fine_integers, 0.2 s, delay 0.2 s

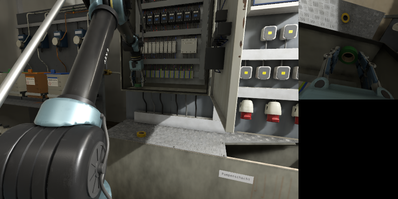R 704 823 870, 17 17 -97, -70 71 0, 60. Camera 291 -285 973, 40 90 -18, 91 -41 1
70424,82316,87003,-11090,26949,1372,5997

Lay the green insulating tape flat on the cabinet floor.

70554,82579,86531,-11086,26916,1392,4783
